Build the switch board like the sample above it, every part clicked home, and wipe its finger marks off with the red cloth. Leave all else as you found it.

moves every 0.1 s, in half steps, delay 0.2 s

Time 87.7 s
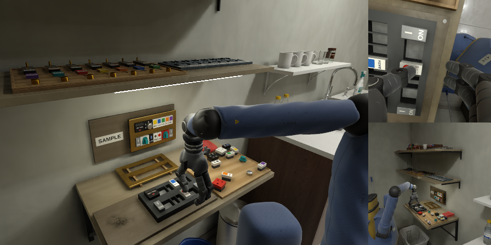C523 R511635409501600499568499427061t500460677i515543678m485543678e625551390

R511490508500478498500t500502498
R520494515498462498500t500507498e513498494
R531498524500444498500e522504503
R538500533500432500500e527502492
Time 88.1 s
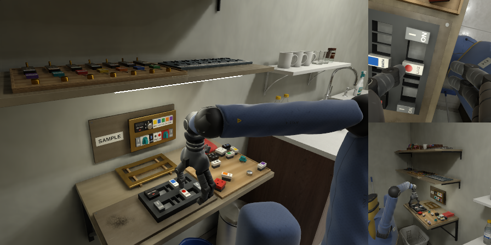C523 R512634411501600500576499436079t500446677i515547678m485547678e627550387

R540500534500426500500
R540498534502424500500
R540498536502424498500
R540500536502424498500
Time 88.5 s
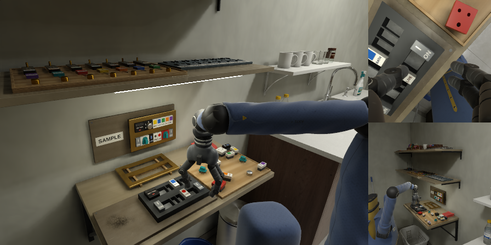C523 R521634418501600499598499481074t500450676i515547678m485547678e633550384

R540500536502424500500e521492461
R540498536500426500500e521494466
R538498533500428500500e521504497
R534500531502434498500e526516532
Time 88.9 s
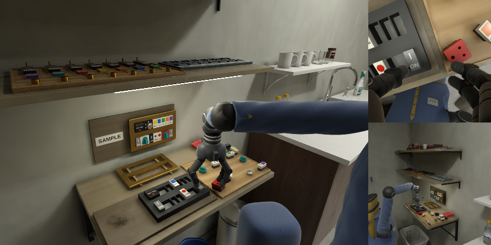C523 R530634427500600500593500536074t500450676i515547678m485547678e637548376

R531500526502444498500e526522548
R524498519500456498500e518516531
R515500512500468498500
R507500505500480498500
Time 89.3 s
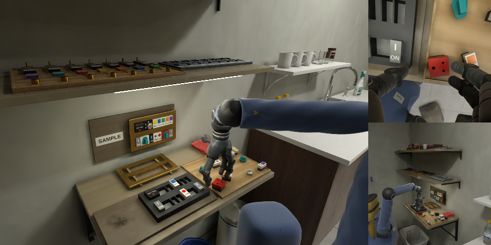C523 R537634433500600500568500574074t500450676i515547678m485547678e642552383

hold
R500500500
hold
hold
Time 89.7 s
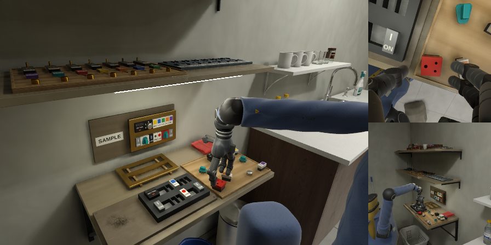C523 R539634435500600500558500581074t500450676i515547678m485547678e642552382

R498512500502502500500t500504500i500496500m500496500
R500526500502504502500t500512500i500488500m500488500
R502532502t500512500m500488500
R502528500t500512500i500488500m500488500
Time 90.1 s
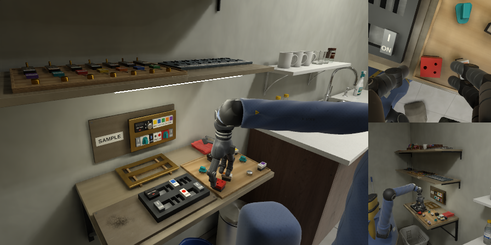C523 R539637435500600501559500581067t500454676i515544678m485543678e644553385

R498520498i500494500m500494500
R496512497t500504499m500496499
Rt500502500i500498500m500497500
R498500498t500504500i500496500m500496500
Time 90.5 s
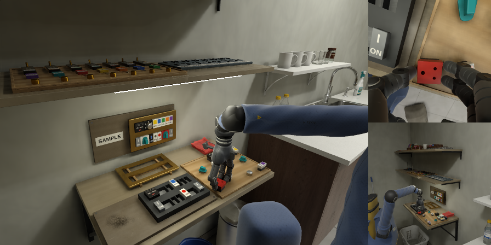C523 R539642436500600500560500580044t500466676i515533678m485533678e645555388

Ri500496500
Ri500498500
Rt500509497i500493498m500493498
Rt500515495i500488497m500488496
Rt500516495m500487496
R500496498t500517495i500486496m500486496
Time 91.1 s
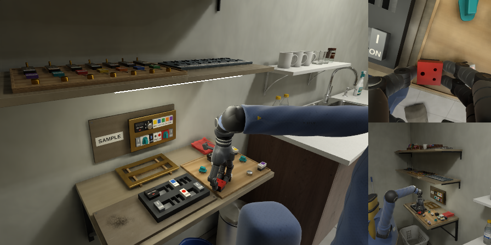C523 R539643436499600500560500580040t500468676i515531678m485530678e646555389

R500482498
R497464495500504500500
R487448492500520500500i500487497
R478446487500538500500
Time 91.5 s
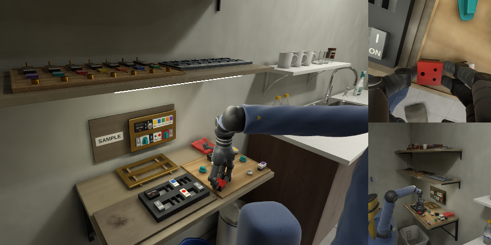C523 R540640436499600500560500580039t500469676i515530678m485530678e645554387

R466462483500558500500
R461480479500572500500e470496514
R457492478498576500500
R455496476498578500500
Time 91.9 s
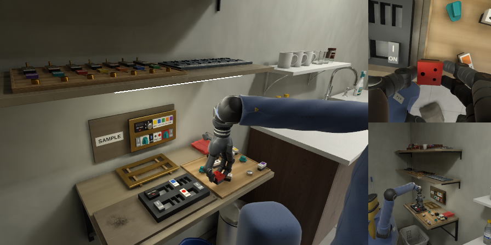C523 R534631433499600501583500556039t500469676i515530678m485530678e639552386

R457498478500580500500
R457498478500578500500
R457498476500578502500e475498509
R459500476500574502500e475492495
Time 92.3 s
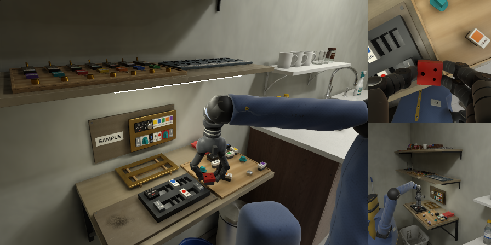C523 R525631429500600501600500501039t500469676i515530678m485530678e632553393

R461498475500574502500e476488487
R461500479498572502500e474494500
R464498483498562502500
R472500486500552502500
